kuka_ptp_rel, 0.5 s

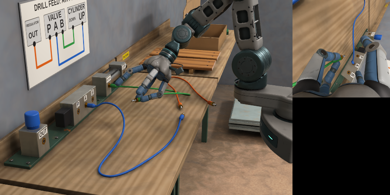R joints 29 4 4 137 -45 13 -3, 596 -58 943, 59 43 -68, 80 -30 52, 82, tips 0 -17 154, 85 0 159, 0 85 159, -18 0 155. Torso joints 534. Base. Camera 625 1302 1445, -4 -94 -35, -100 4 -1

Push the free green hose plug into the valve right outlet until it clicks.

PTP_REL {A1 -19.20, A2 6.44, A3 -2.63, A4 -3.60, A5 26.94, A6 -8.86, A7 30.39}
GRIP(66.9)
